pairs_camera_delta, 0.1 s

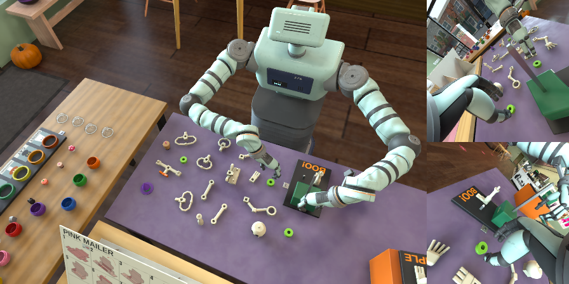R 216 114 1141, 7 56 83, 81 46 -38, 35, tips 13 15 105, 18 63 105, 3 64 105. L 323 216 976, 7 56 82, 99 3 -10, 29, tips 13 -19 105, 18 -60 105, 3 -60 106. Base. Camera 1098, -7 -56 -82

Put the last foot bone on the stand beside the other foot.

R: position x=-34 y=+11 z=+24 rotation rx=+0.2 ry=+0.0 rz=+0.1 grip=+1 thumb thumb_x=+0 thumb_y=+0 thumb_z=+0 index index_x=+0 index_y=+0 index_z=+0 middle middle_x=+0 middle_y=+0 middle_z=+0 | L: position x=+0 y=+0 z=+0 grip=-1 index index_x=+0 index_y=+0 index_z=+0 middle middle_x=+0 middle_y=+0 middle_z=+0 | base forward=+0 left=+0 turn_left=+0.0
